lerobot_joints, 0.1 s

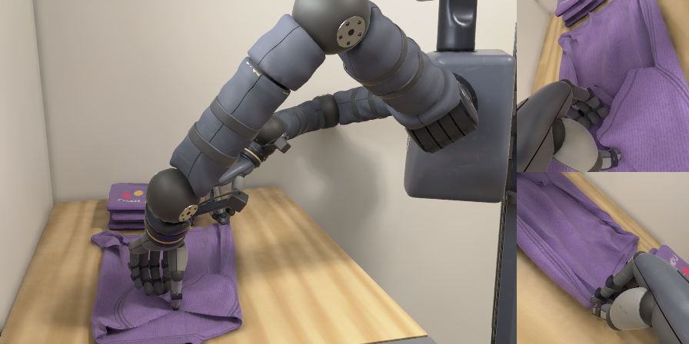R joints 76 22 -88 105 48 -54 50, 506 88 830, 3 16 -99, 72 68 14, 0, tips 14 41 124, 22 50 126, 3 50 125, -13 47 121, -27 49 109. L joints -33 127 -18 96 18 35 69, 457 446 820, 1 -3 -100, -68 73 -3, 42, tips 15 -19 125, 21 -76 125, 4 -76 125, -13 -76 122, -28 -79 109. Torso joints 588. Base. Camera 39 1234 1226, 31 -92 -23, -95 -32 -2
{"right_j1.pos": 75.5, "right_j2.pos": 21.9, "right_j3.pos": -87.8, "right_j4.pos": 104.5, "right_j5.pos": 47.5, "right_j6.pos": -53.8, "right_j7.pos": 50.1, "right_grip.pos": 0, "right_thumb_x.pos": 13.7, "right_thumb_y.pos": 41.3, "right_thumb_z.pos": 124.5, "right_index_x.pos": 21.6, "right_index_y.pos": 49.9, "right_index_z.pos": 125.5, "right_middle_x.pos": 2.8, "right_middle_y.pos": 49.6, "right_middle_z.pos": 125.1, "right_ring_x.pos": -12.6, "right_ring_y.pos": 47.3, "right_ring_z.pos": 121.5, "right_little_x.pos": -27.2, "right_little_y.pos": 49.1, "right_little_z.pos": 109.3, "left_j1.pos": -32.9, "left_j2.pos": 127.4, "left_j3.pos": -17.8, "left_j4.pos": 96.2, "left_j5.pos": 18.3, "left_j6.pos": 34.9, "left_j7.pos": 69.3, "left_grip.pos": 44, "left_thumb_x.pos": 14.9, "left_thumb_y.pos": -18.6, "left_thumb_z.pos": 124.5, "left_index_x.pos": 20.6, "left_index_y.pos": -75.9, "left_index_z.pos": 125.0, "left_middle_x.pos": 4.0, "left_middle_y.pos": -75.9, "left_middle_z.pos": 125.2, "left_ring_x.pos": -12.6, "left_ring_y.pos": -76.1, "left_ring_z.pos": 121.6, "left_little_x.pos": -27.8, "left_little_y.pos": -78.5, "left_little_z.pos": 109.2, "t1.pos": 588.3, "forward.pos": 0.0, "left.pos": 0.0, "turn_left.pos": 0.0}

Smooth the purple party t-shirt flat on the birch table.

{"right_j1.pos": 75.5, "right_j2.pos": 21.9, "right_j3.pos": -87.8, "right_j4.pos": 104.5, "right_j5.pos": 47.5, "right_j6.pos": -53.8, "right_j7.pos": 50.2, "right_grip.pos": 0, "right_thumb_x.pos": 19.2, "right_thumb_y.pos": 74.3, "right_thumb_z.pos": 107.5, "right_index_x.pos": 19.0, "right_index_y.pos": 31.3, "right_index_z.pos": 117.0, "right_middle_x.pos": 4.6, "right_middle_y.pos": 40.8, "right_middle_z.pos": 120.3, "right_ring_x.pos": -12.6, "right_ring_y.pos": 48.0, "right_ring_z.pos": 121.5, "right_little_x.pos": -27.1, "right_little_y.pos": 49.0, "right_little_z.pos": 109.3, "left_j1.pos": -32.8, "left_j2.pos": 127.4, "left_j3.pos": -17.9, "left_j4.pos": 96.4, "left_j5.pos": 18.3, "left_j6.pos": 34.8, "left_j7.pos": 69.2, "left_grip.pos": 36, "left_thumb_x.pos": 14.9, "left_thumb_y.pos": -23.0, "left_thumb_z.pos": 124.5, "left_index_x.pos": 20.6, "left_index_y.pos": -72.0, "left_index_z.pos": 125.0, "left_middle_x.pos": 4.0, "left_middle_y.pos": -70.9, "left_middle_z.pos": 125.2, "left_ring_x.pos": -12.6, "left_ring_y.pos": -71.1, "left_ring_z.pos": 121.6, "left_little_x.pos": -27.8, "left_little_y.pos": -73.5, "left_little_z.pos": 109.2, "t1.pos": 588.3, "forward.pos": 0.0, "left.pos": 0.0, "turn_left.pos": 0.0}
